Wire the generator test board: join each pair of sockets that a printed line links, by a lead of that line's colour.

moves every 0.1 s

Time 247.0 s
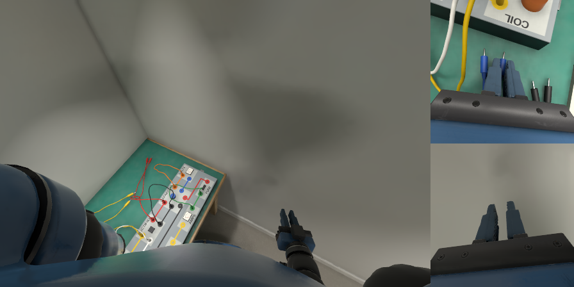C555 R564663293513549586401500515018e545614166 L385728263561577479467500406011e421650262

L490494503501500503500
L479486507502500506500
L474480507505502510500
L475478504508503513500
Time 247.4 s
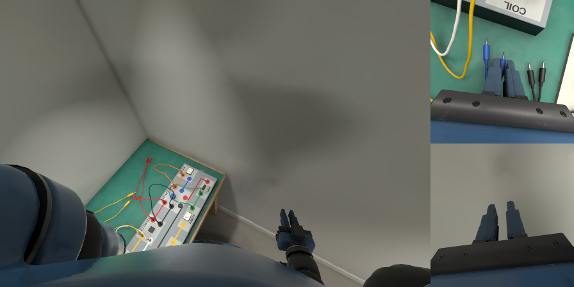C555 R564663293513549586401500515018e545614166 L377721266551584482465501406011e422650262

L477476503509504514500
L477474504509506515500
L478472505510506515500
L480471506510506514500
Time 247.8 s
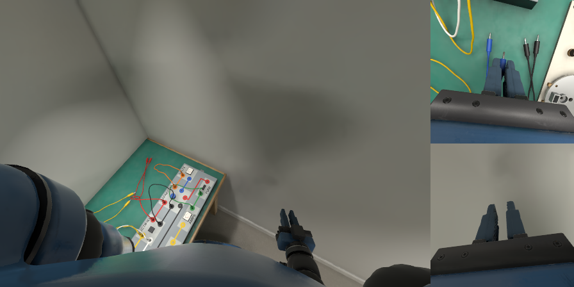C555 R564663293513549586401500515018e545614166 L367709268529595493457506410011e428652260

L480470506510506514500
L481470507510507514500
L482469507510507514500
L484468507510506514500
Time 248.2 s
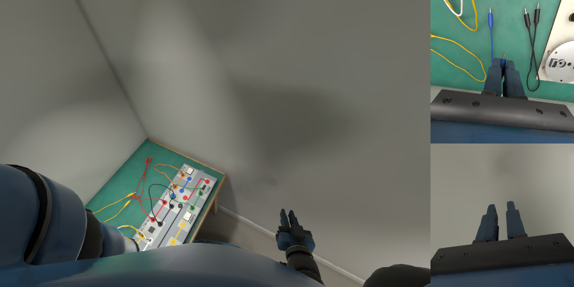C555 R564663293513549586401500515018e545614166 L359696270507600505446509416010e432652259

L485468507510506514500
L485467508510506515500
L485466509510506515500
L486466509510506514500
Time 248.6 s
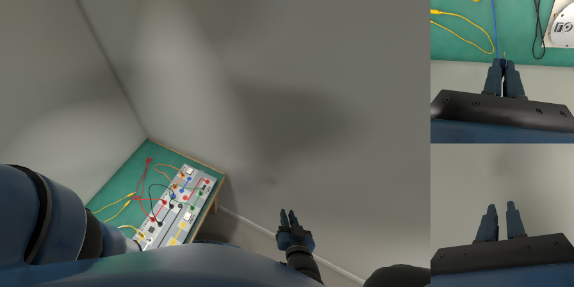C555 R564663293513549586401500515018e545614166 L352681274486597521437507423010e434653258

L487465510510506514500
L488464511511506514500
L488464510511506515500
L488463511510506515500
